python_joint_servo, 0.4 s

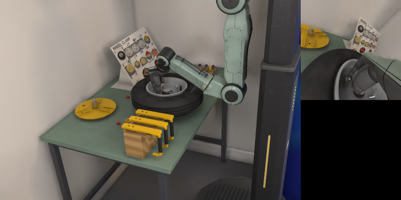R joints -4 -7 128 -26 -92 39, 481 -52 849, 0 0 -100, 73 -68 0, 4, tips 19 40 149, 21 73 150, 8 54 84, -14 51 74. Torso joints 635. Base. Camera -289 1327 1647, 45 -76 -47, -88 -47 -8
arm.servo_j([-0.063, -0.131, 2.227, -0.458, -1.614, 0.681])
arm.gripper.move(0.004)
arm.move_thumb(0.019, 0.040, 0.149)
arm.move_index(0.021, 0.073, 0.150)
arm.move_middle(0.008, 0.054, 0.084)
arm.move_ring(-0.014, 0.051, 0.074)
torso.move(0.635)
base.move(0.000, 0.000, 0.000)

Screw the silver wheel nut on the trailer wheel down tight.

arm.servo_j([-0.064, -0.130, 2.226, -0.458, -1.616, 0.682])
arm.gripper.move(0.011)
arm.move_thumb(0.017, 0.036, 0.148)
arm.move_index(0.024, 0.078, 0.149)
